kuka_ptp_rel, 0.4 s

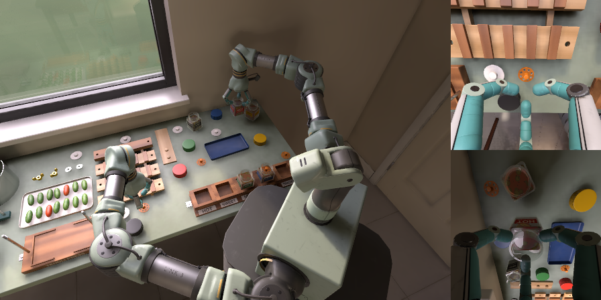R joints 118 61 -119 74 -111 109 43, 508 -511 132, 0 0 -100, -36 93 0, 48, tips 0 -31 134, 28 15 133, -28 16 133. L joints 93 19 -90 73 -124 112 -80, 587 95 74, 0 0 -100, -14 -99 0, 25, tips 0 21 132, 18 -10 132, -18 -10 132. Torso joints 260. Base. Camera 73 360 929, 32 -56 -76, -86 -50 1

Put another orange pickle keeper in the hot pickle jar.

R: PTP_REL {A1 1.40, A2 -0.29, A3 -0.07, A4 -0.44, A5 -0.58, A6 1.87, A7 1.31}
R: GRIP(33.1)
L: PTP_REL {A1 -0.98, A2 0.14, A3 -0.25, A4 0.30, A5 0.07, A6 -1.54, A7 -1.14}
L: GRIP(25.6)
